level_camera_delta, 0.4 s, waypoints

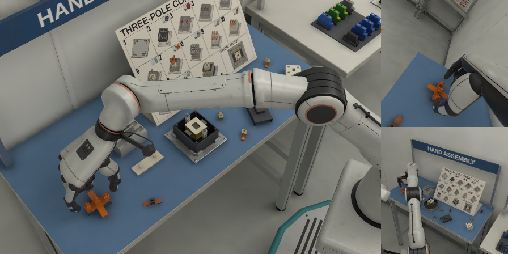R -240 1059 613, 0 100 0, -82 0 -57, 53, tips 22 15 177, 22 118 178, 9 62 105, -14 57 93, -30 56 85. Base. Camera 1115, 0 79 62, 100 0 0

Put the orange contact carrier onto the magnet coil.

R500517501500500500499t500500500i500500500m500500500r500500500l500500499 B500500500
